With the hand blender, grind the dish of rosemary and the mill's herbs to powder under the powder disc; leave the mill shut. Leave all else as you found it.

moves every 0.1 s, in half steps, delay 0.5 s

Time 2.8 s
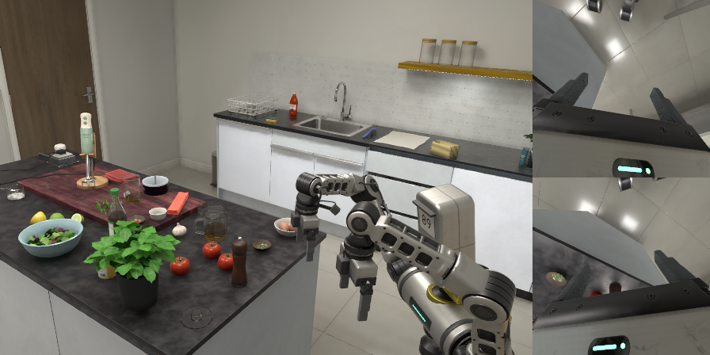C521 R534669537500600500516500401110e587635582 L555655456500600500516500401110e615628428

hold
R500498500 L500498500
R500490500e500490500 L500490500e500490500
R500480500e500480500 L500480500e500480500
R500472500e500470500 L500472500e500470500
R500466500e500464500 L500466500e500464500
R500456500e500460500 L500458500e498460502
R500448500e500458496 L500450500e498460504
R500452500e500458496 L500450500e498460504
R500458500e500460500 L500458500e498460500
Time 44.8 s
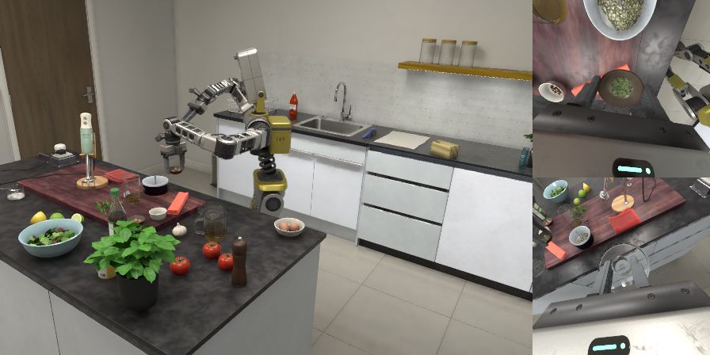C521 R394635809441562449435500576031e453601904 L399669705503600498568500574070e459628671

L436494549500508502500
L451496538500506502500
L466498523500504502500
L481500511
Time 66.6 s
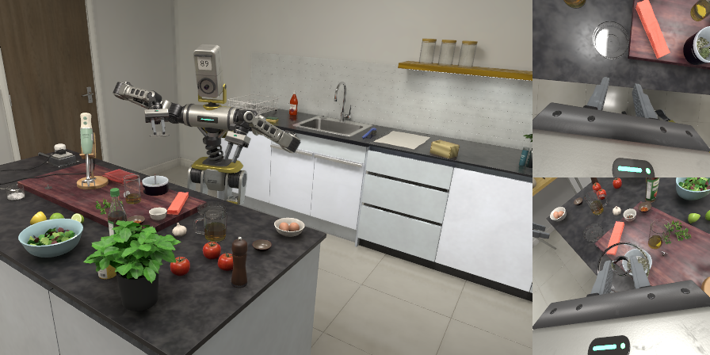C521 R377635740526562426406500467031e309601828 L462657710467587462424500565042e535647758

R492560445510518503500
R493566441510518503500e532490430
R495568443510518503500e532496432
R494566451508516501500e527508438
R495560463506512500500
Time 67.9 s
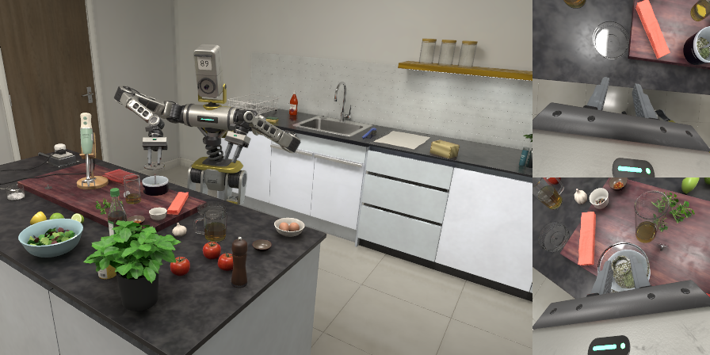C521 R374667717507573432400500491031e320603799 L462657710467587462424500565042e535647758

hold
hold
R500500500
R500504500
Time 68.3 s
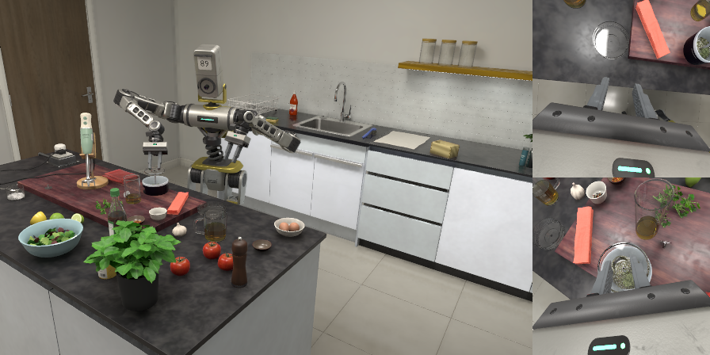C521 R374672717507573432400500491031e319606798 L462657710467587462424500565042e535647758

R500510500
R500512500
R500512500
R500510500
R500510500
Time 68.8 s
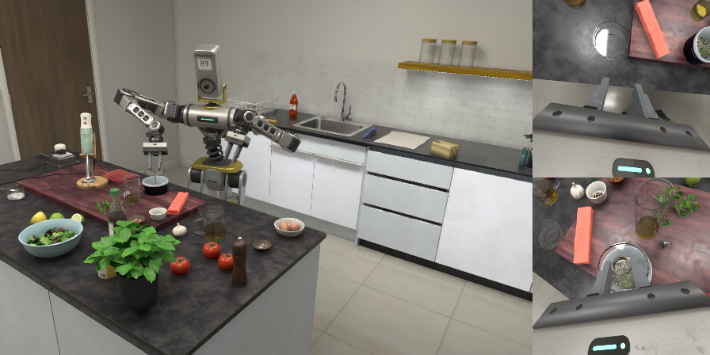C521 R374672717507573432400500491031e320605797 L462657710467587462424500565042e535647758

R500512500
R500512500
R502508500
hold
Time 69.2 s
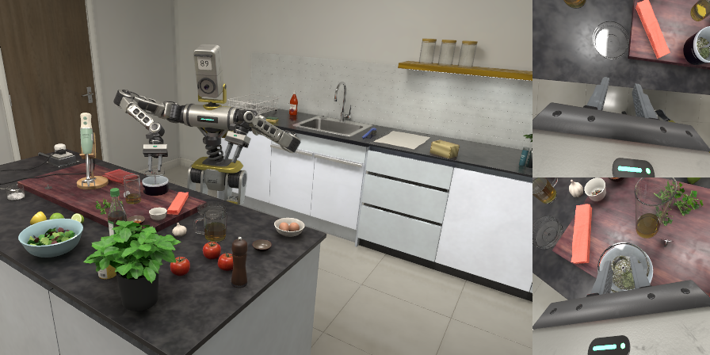C521 R374675717507573432400500491031e320606797 L462657710467587462424500565042e535647758

R500500500
hold
hold
R500504500
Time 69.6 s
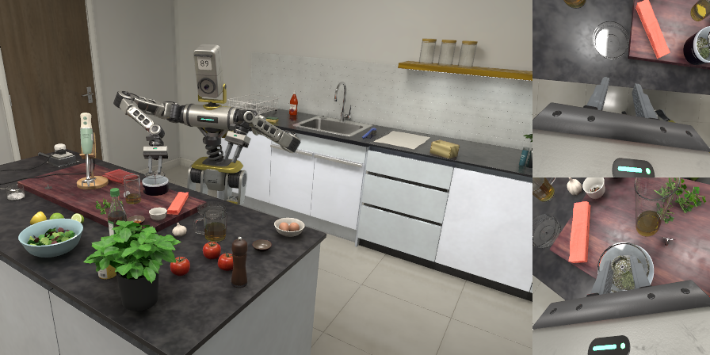C521 R375677716507573432400500491031e320608796 L462657710467587462424500565042e535647758

R500512500
R500522500
R500532500
R500538500e503518488
R500540500
R500534500
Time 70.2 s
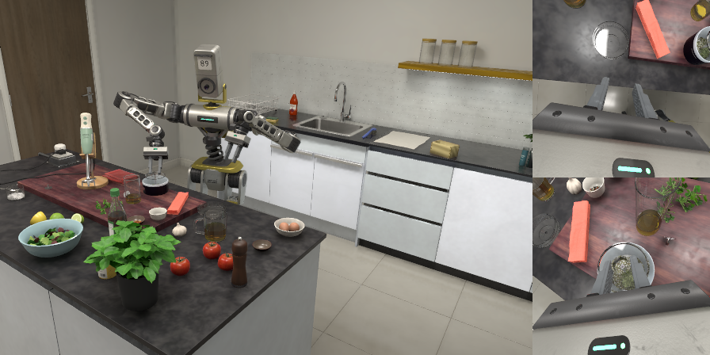C521 R375678716507573432400500491031e320608796 L462657710467587462424500565042e535647758

R500526500e496528494
R500518500e496522498
R500512502500500500513e496520500
Re496514502
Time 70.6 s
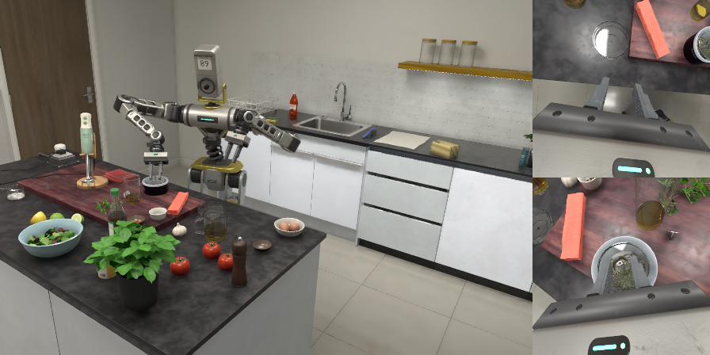C521 R375685716507573432400500491031e320612794 L462657710467587462424500565042e535647758

hold
R500500500
hold
hold
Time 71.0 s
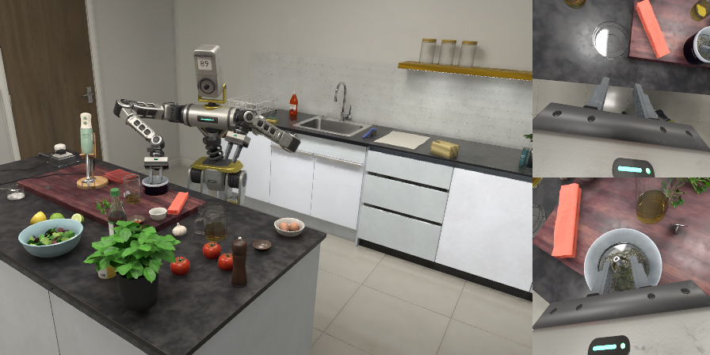C521 R375691716507573432400500491036e319618792 L462657710467587462424500565042e535647758

hold
hold
hold
R500486500 L498506496500508496497
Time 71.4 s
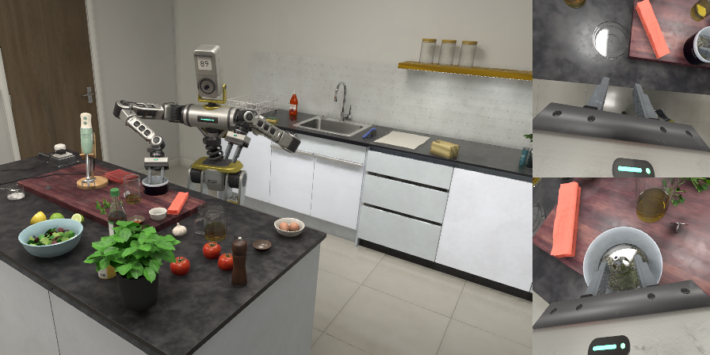C521 R375691717507573432400500491044e319619792 L462657710467587462424500565042e535647758

R500470500 L495510490501518492496
R500454498 L493516483501528490500
R500442500 L491522481503536486500
R500436500 L490526477503542482500
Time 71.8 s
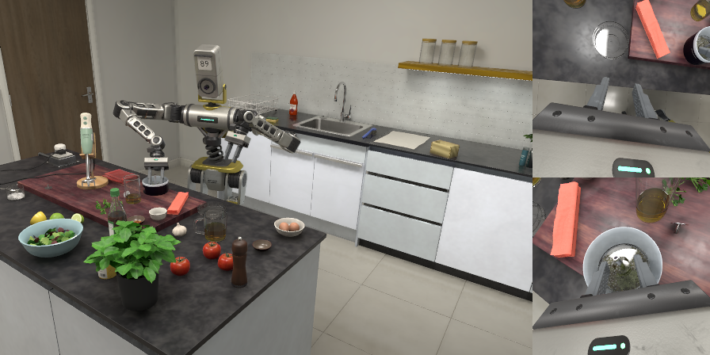C521 R375691717507573432400500491044e319619792 L462657710467587462424500565042e535647758

R500438500e505460514 L488528473501546482500
R500452500 L490530473501548482497
R500466500 L492530473502550480500
R500482500 L490528471502550480500
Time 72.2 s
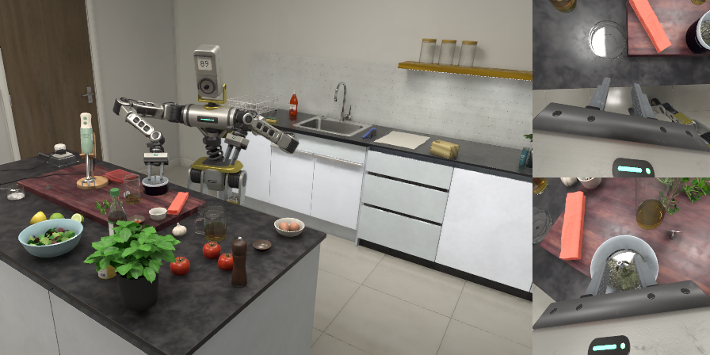C521 R375682717507573432400500491044e318614795 L461660706467590470439504579038e532648755

L490528471502548480500
L492528473502548480500
L492526471501548482497
L492526471503548482500e460478477
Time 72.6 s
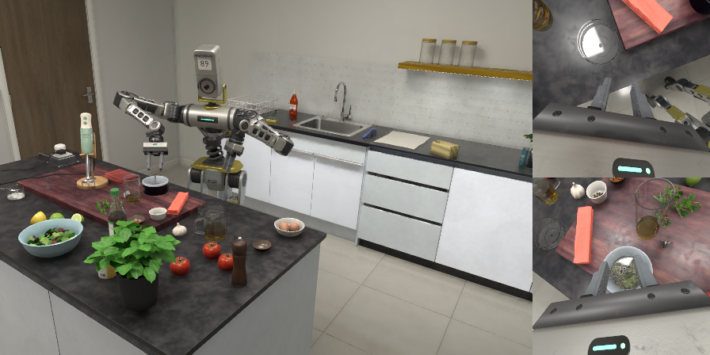C521 R375671717507573432400500491044e318608797 L459666701471594481467509594035e526649751

L492528471502548480500e460472477
L492530471501546482500
L492532473501542484500
L496538480501534486500
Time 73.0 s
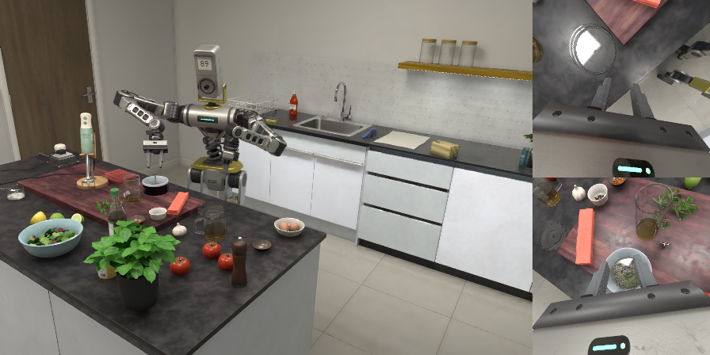C521 R375670717507573432400500491044e318607798 L457672695481598492506509599032e517647745

L497548486501524490500
L499554492500514496500
L500552496
L500540498
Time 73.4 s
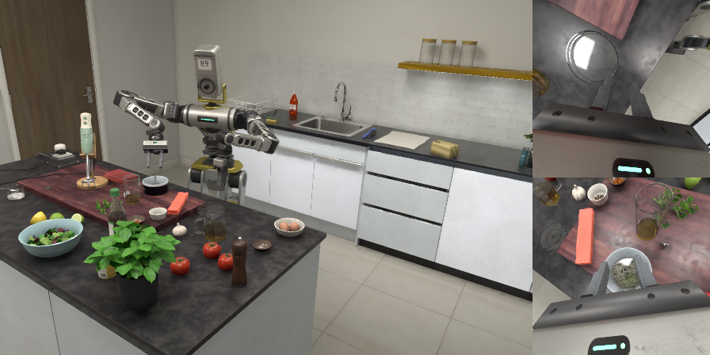C521 R375670717507573432400500491044e318607798 L455679689493600499541503591032e508643740

L500528500498500500500
L500516500
L500506500
hold
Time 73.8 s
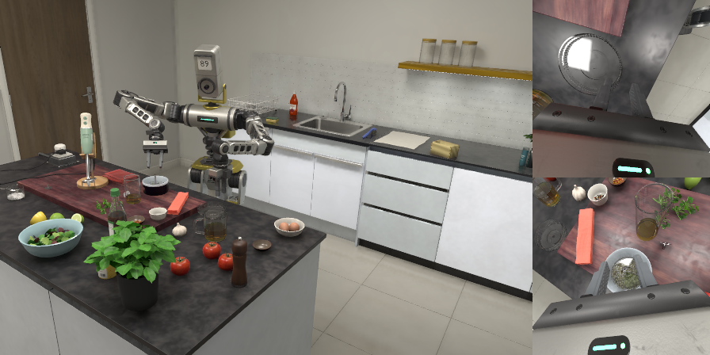C521 R375670717507573432400500491044e318607798 L455691686500600501555500583032e502646739

hold
L498508502
L498516502500500500495
L498522500
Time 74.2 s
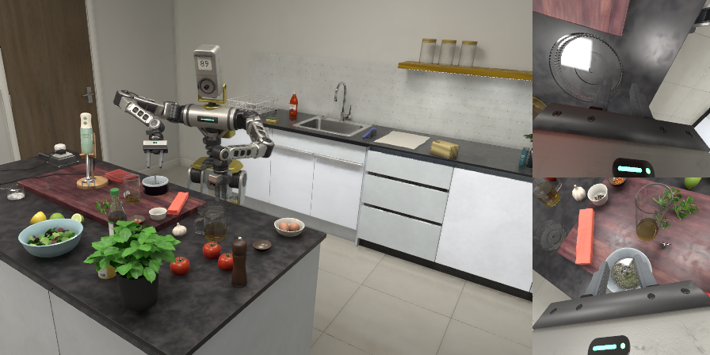C521 R375670717507573432400500491044e318607798 L455695686500600500555500583032e502648740

L500524500
L500522500
L500516500
L500508500
hold
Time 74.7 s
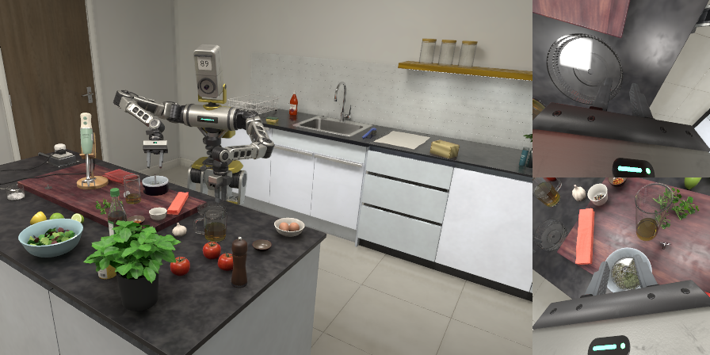C521 R375670717507573432400500491044e318607798 L454697686500600500555500583027e502649740

L500500500
L500500500500500498473
hold
L500500500500500500500
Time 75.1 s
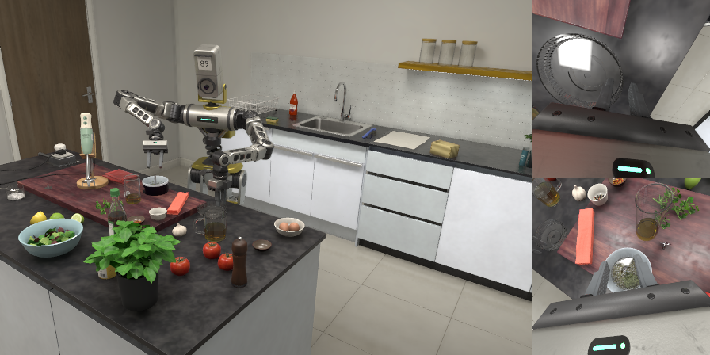C521 R375670717507573432400500491044e318607798 L454701686500600500555500583027e502651740

hold
L500496500
L500488500
L498470500
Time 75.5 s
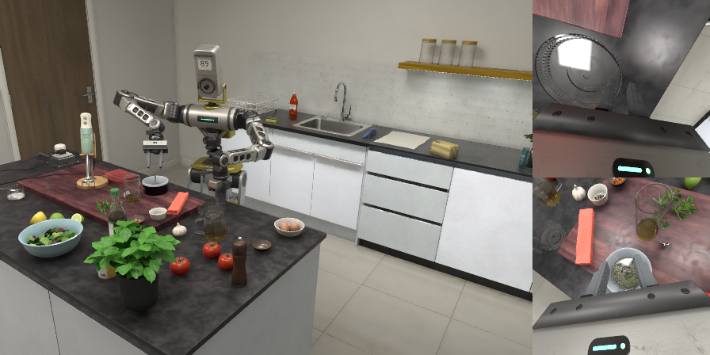C521 R375670717507573432400500491044e318607798 L454701686500600500555500583007e502651740

L498450500
L500434500
L500428500
L500434500
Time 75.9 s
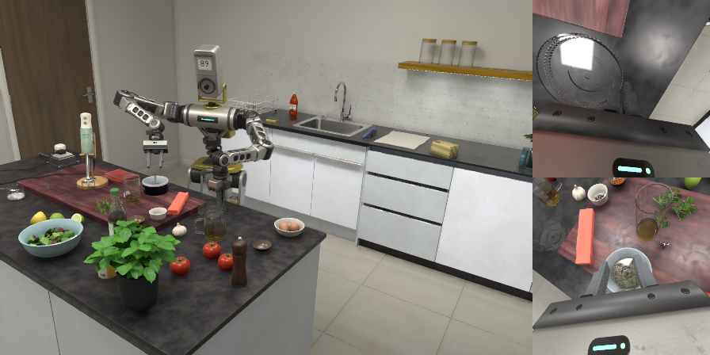C521 R375670717507573432400500491044e318607798 L454701686500600500555500583006e502651740

L500448500
L500466500
L500484500
hold
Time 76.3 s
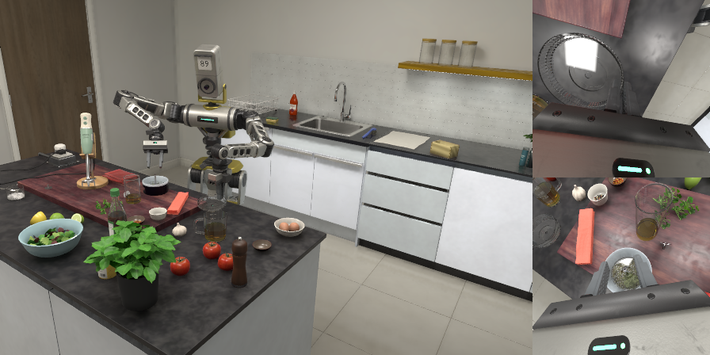C521 R375670717507573432400500491044e318607798 L454691686500600500555500583006e502646739

hold
hold
R504494502496494498500 L493494511503498510500
R512486505491486493509 L486486527508496521500
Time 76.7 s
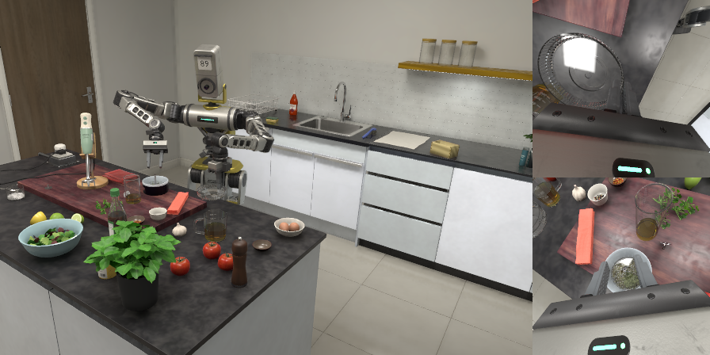C521 R375670717507573432400500491044e318607798 L454680686500600500555500583006e501641738

R519478512483478487500 L480478545516496531500
R525470516478470480506 L475472558519494542500
R529466518476464478500 L471464566522492548500
R533462519472462478508e470524548 L468460570524492552500
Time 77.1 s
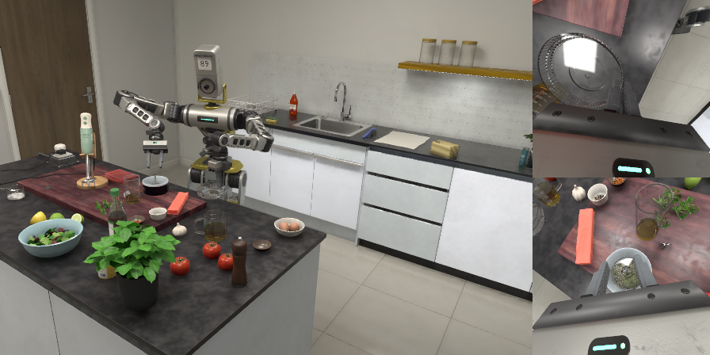C521 R375670717507573432400501490044e318607798 L454679686499600500555500583006e501641738

R534462521472460476500e477520542 L466458572524492554500
R532462525472460476507e481518537 L468458572524490554500
R532460525472460476500 L468456570526492554500
R532460527472460476507 L468454568526492554500
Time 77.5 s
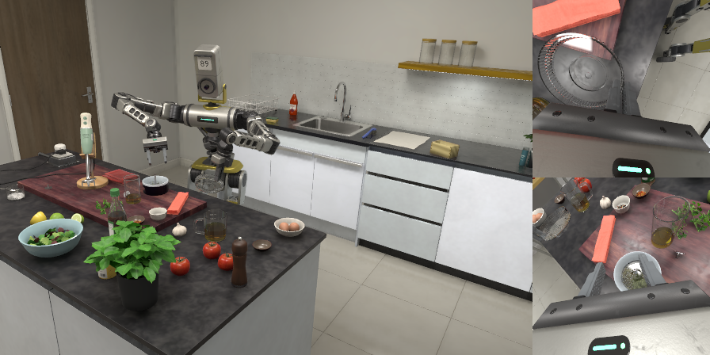C521 R380663720533558426406510467059e311613808 L448672699468594513550505586006e511646742

R530458526470460475500 L470454568524492554500
R530458528470460475508 L472452568524492554500e544534552
R530460530472460476500 L475452566524492554500
R530460530472462478506 L477452564524492552500
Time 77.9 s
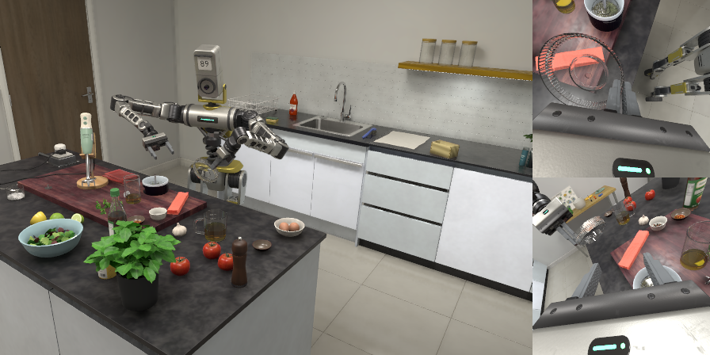C521 R387656724560537429421515441074e307616814 L442664713437574523542508590006e520652748

R536466523476466480500 L477454562522492550500
R543474515479470482500 L480460555520494546500
R552484506485478487500 L487468541517496535500
R554492496491488491500 L492478527512496525500
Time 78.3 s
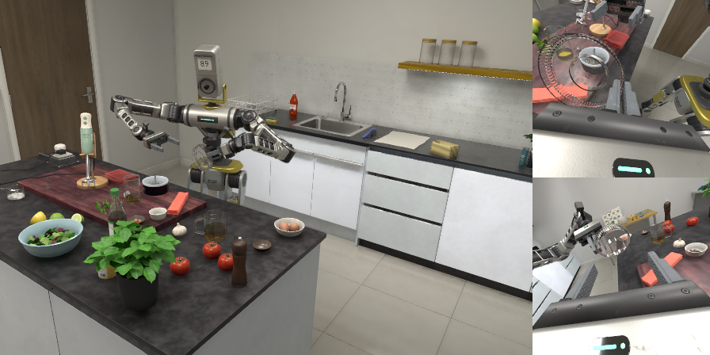C521 R393647730583509446445512417089e307617815 L436654728412537529534506594006e530660758

R549498492496494496500 L497488516505498512500
R537502491 L500496506502500504500
R521504494
hold
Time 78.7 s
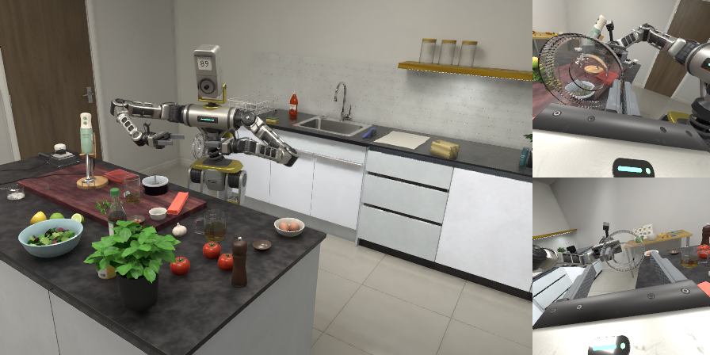C521 R402640735594489468468502405095e309620808 L431644741404499527527501596006e535669770

R500500500
hold
hold
R508500497
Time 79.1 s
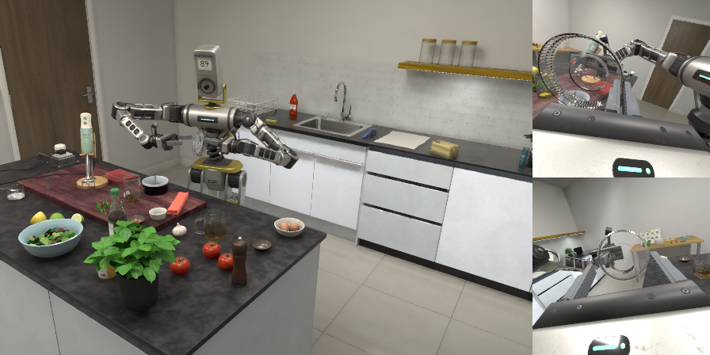C521 R411640733595485473472500404095e313623799 L431642744404490525526499597006e535673774

R518502495
R527504492
R533504491498500500490
R533504491
R529504492500502500497
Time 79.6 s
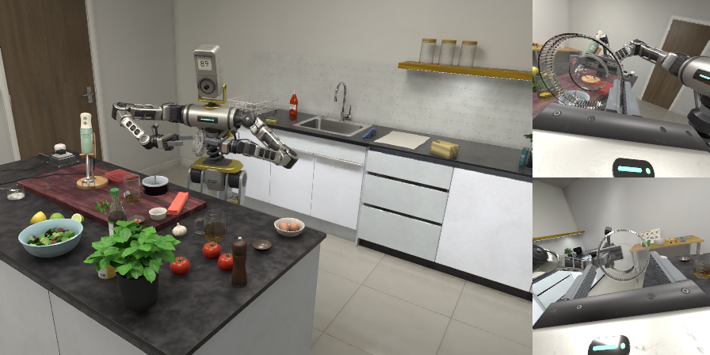C521 R412640733595485472472500404095e314623798 L431642743404490525526500597006e535673774

R523504494
R514502497
R506500498
hold
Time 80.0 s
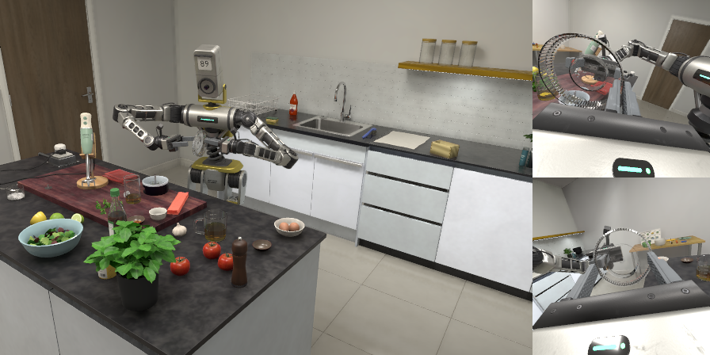C521 R418641731595485473472500404085e316625794 L431642743404490525526500597006e535673774

R500500500
R500500500500500500460
R500500500500500500460
R500500500500500500460
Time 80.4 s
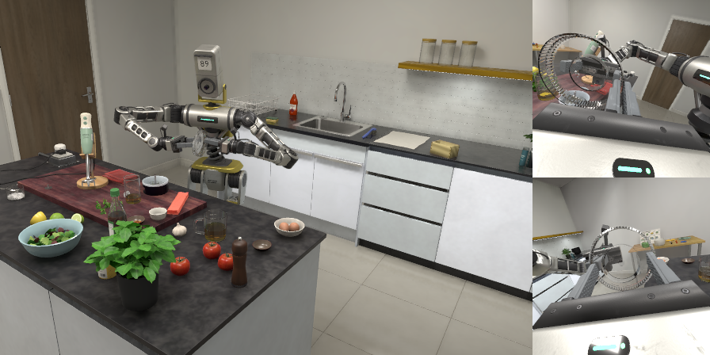C521 R423641730595485472471500404084e319627791 L431642743404490525526500597006e535673774

R500500500500500500490
R500500500500500500490 L498500500500500500522
R500500500500500500490
L500500500
hold
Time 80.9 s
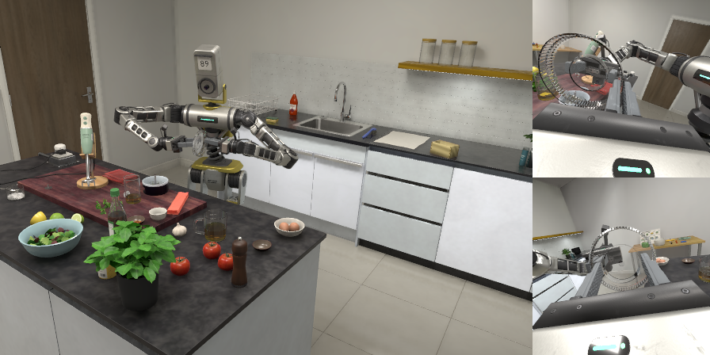C521 R423641730595485472471500404066e319627791 L431642743404490525526500597006e535673774

L506502498
L514502495
L523502494
L527504494
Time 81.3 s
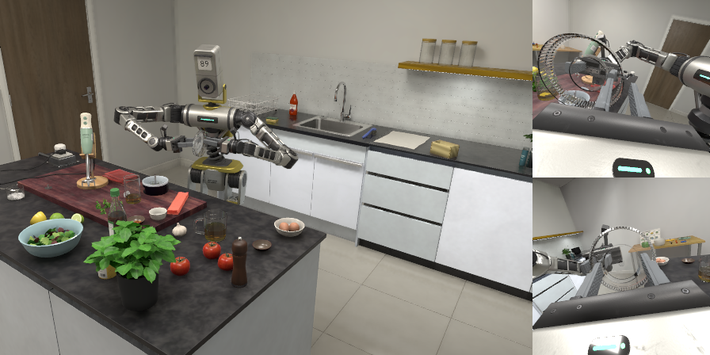C521 R423641730595485472471500404066e319627791 L431642743404490525526500597028e535673774

L527504494
L525504494
L519502493
hold
hold
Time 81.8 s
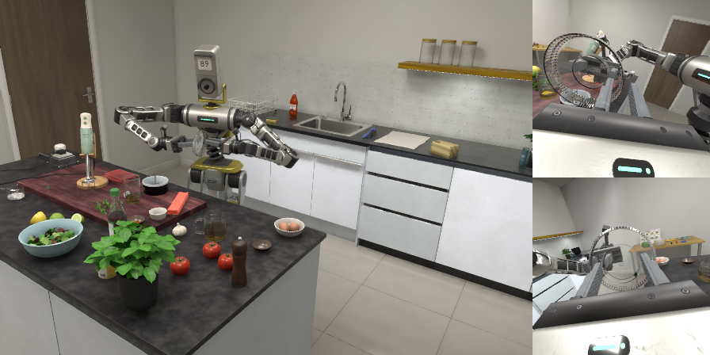C521 R423641730595485472471500404066e319627791 L434642743404490525526500597028e536672775

hold
R492504495506504502500
R485508491513512507500
R477510488521520512500
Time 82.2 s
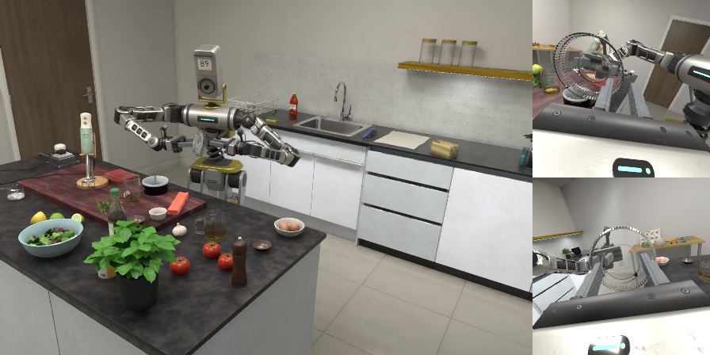C521 R423641730595485472471500404066e319627791 L439643741404490525526500597028e538672778

R469514485527526516500
R463518483533530519500
R459520481537532519500
R457520481536534521500
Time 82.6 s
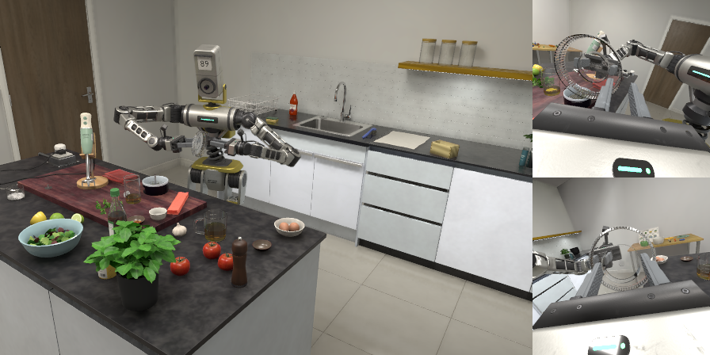C521 R421642729594488469469502405066e318626791 L439643741404490525526500597028e538672778

R457520483536534521500
R453522484536534521500
R453522486536534521500
R453522486534534521500
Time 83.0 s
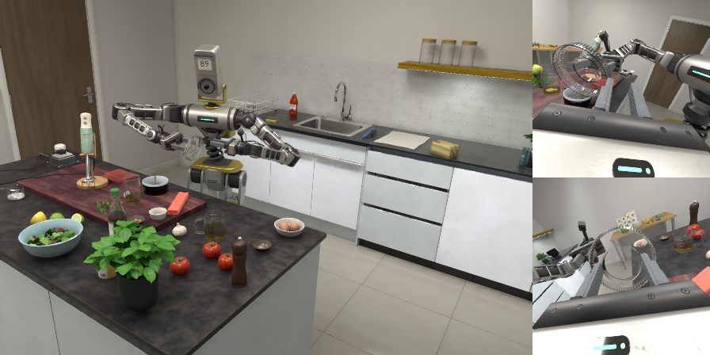C521 R414645726586508449449518416066e314623798 L439643741404490525526500597028e538672778

R455522486536534521500
R453520486536534521500
R453520488536534521500
R454520492536534521500e526458476
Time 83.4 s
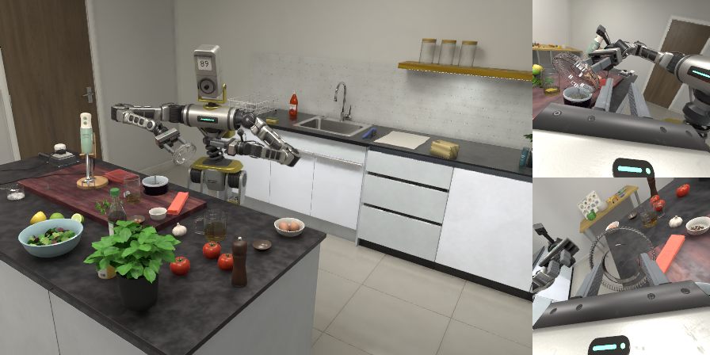C521 R403651722564540435424529442066e311625802 L439643741404490525526500597028e538672778

R454520492536534521500e530460472
R452518492536534521500e534464471
R452518494536532521500
R456516496534532521500
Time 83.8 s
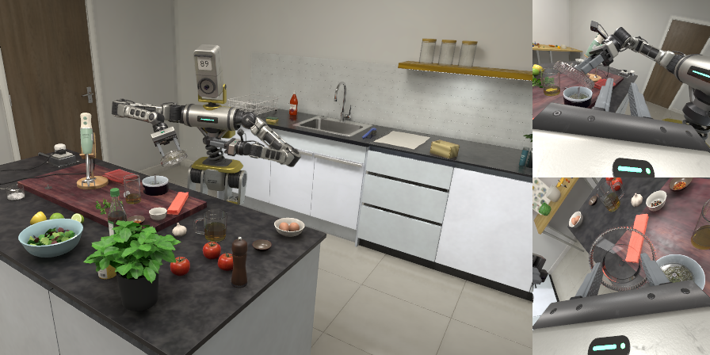C521 R394655719542564436409528469066e313620800 L439643741404490525526500597028e538672778

R460520497531530519500
R468526497525524516500
R476534498519516512500
R486540499510508505500
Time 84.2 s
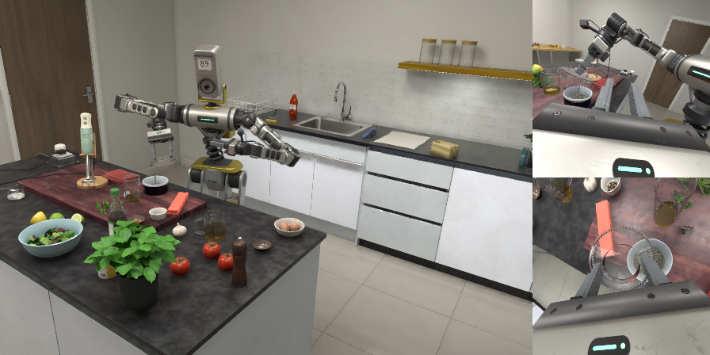C521 R384659718515585449402518500066e320611794 L439643741404490525526500597028e538672778

R494542500504504502500
R498534500
R502522500
R502512502
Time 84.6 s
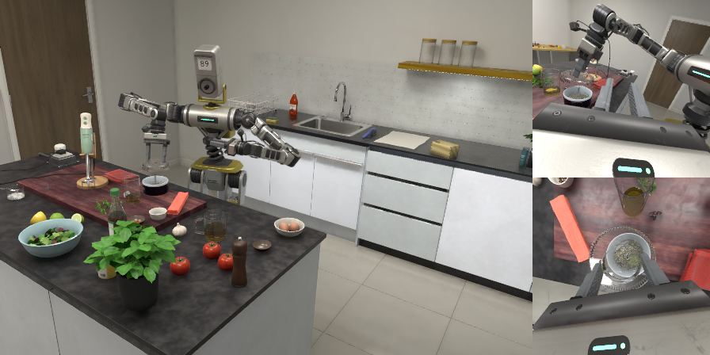C521 R375665717494595470403501524066e329608786 L439643741404490525526500597028e538672778

R500504500
hold
hold
hold
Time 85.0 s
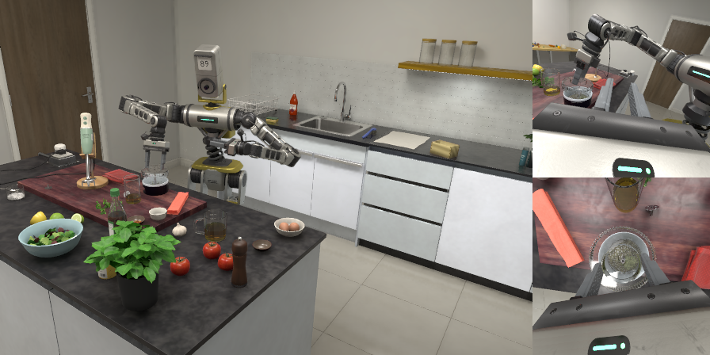C521 R374672717492596472403500526066e329611784 L439643741404490525526500597028e538672778

hold
hold
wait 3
R500502500
R500506502
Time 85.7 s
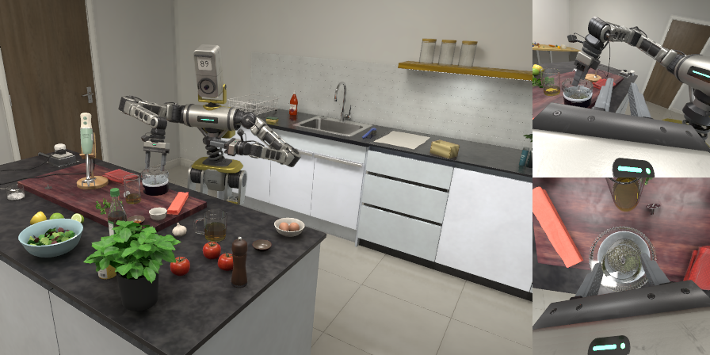C521 R375673717492596472403500525066e329612784 L439643741404490525526500597028e538672778

R498510502
R498512502
R500512502
R500512500
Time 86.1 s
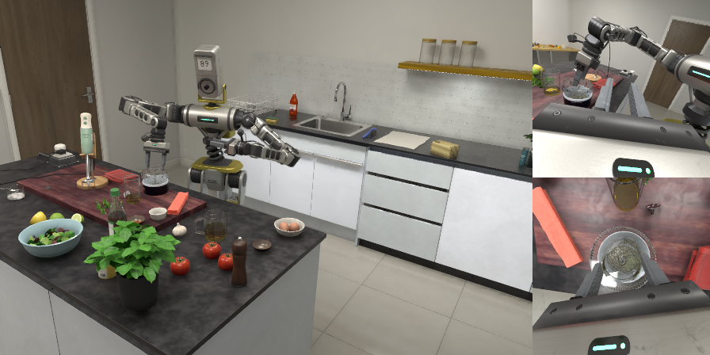C521 R375673717492596471403500525066e329612784 L439643741404490525526500597028e538672778

R500512500
R500510500
R500510500
R500512500
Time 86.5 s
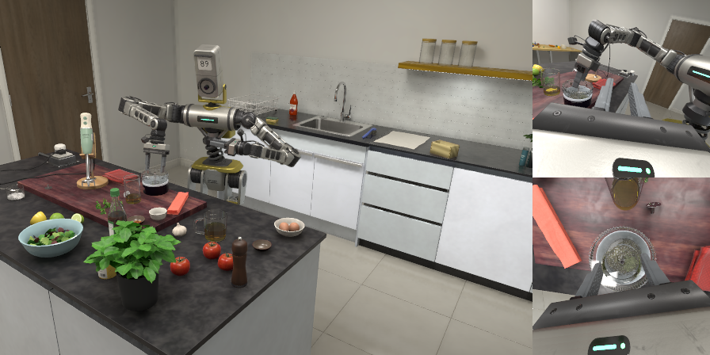C521 R374675717492596471403500526066e329613784 L439643741404490525526500597028e538672778

R500514500
R502510500
R500510500
R500510500
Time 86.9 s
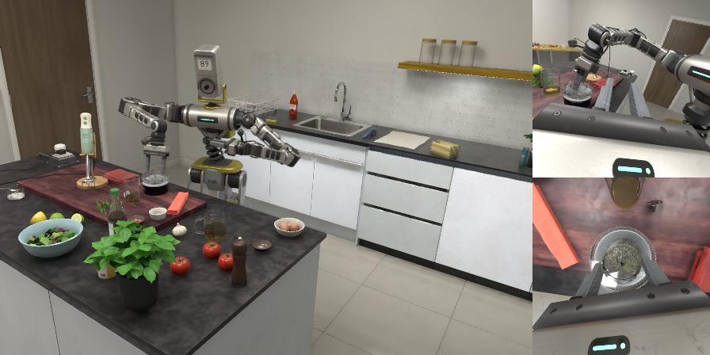C521 R374677717492596472403500526066e328614784 L439643741404490525526500597028e538672778

hold
hold
hold
R500516500
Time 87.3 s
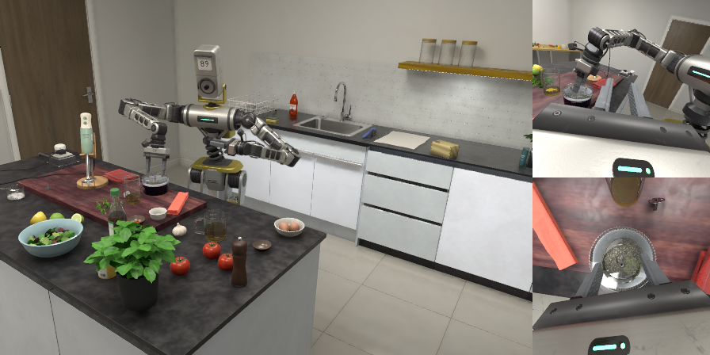C521 R374680717492596471403500525066e328615784 L439643741404490525526500597028e538672778

R500524500
R500530502
R498536502
R498538502 L498502496500500500500
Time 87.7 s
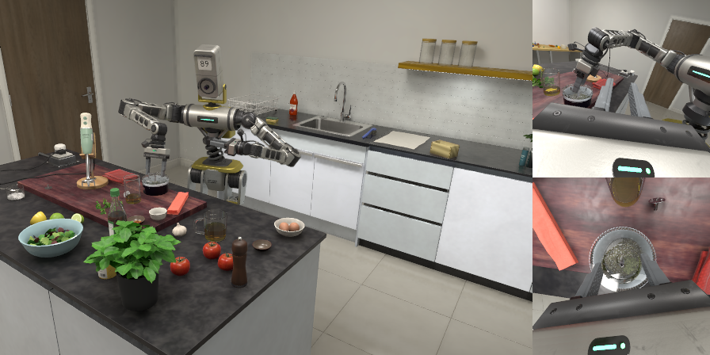C521 R374680717492595471403500525066e328615783 L439643741404490525526500597028e538672778

hold
hold
hold
hold
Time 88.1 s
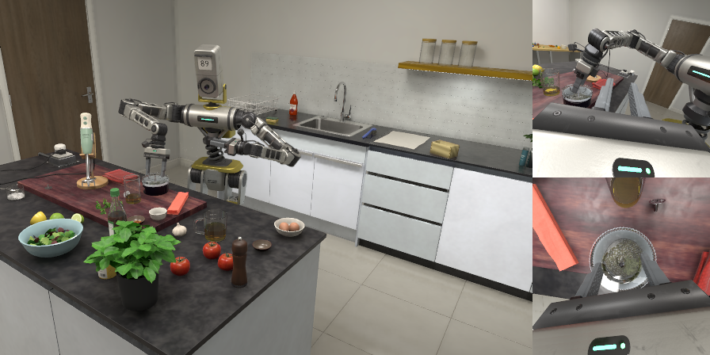C521 R374681717492595469403500526066e328615783 L439643742404490525526500597028e538672778

R500526502
R500516502
R500510502 L500500496
R500506502504500500510
